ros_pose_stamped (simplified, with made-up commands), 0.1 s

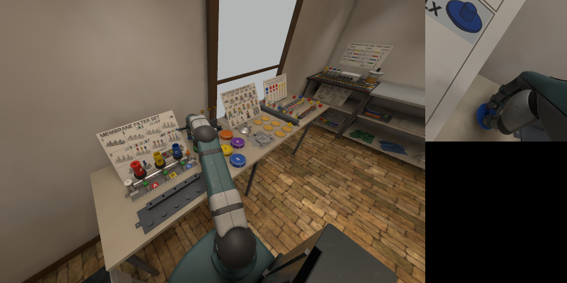R 774 -263 40, 0 0 -100, 93 -36 0, 8, tips 15 34 125, 24 58 126, 6 58 126. Base. Head -38 41. Camera 8 120 709, 60 -47 -65, -62 -79 0
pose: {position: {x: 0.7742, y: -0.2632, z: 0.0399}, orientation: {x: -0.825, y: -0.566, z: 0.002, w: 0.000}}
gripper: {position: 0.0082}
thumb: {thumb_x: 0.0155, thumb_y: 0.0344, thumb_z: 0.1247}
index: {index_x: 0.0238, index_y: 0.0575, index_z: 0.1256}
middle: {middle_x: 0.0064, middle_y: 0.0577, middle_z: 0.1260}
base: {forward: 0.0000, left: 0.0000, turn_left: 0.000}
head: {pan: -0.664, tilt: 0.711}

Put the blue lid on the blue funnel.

pose: {position: {x: 0.7637, y: -0.2517, z: 0.0837}, orientation: {x: -0.823, y: -0.568, z: 0.002, w: 0.001}}
gripper: {position: 0.0000}
thumb: {thumb_x: 0.0160, thumb_y: 0.0436, thumb_z: 0.1221}
index: {index_x: 0.0229, index_y: 0.0536, index_z: 0.1244}
middle: {middle_x: 0.0062, middle_y: 0.0525, middle_z: 0.1239}
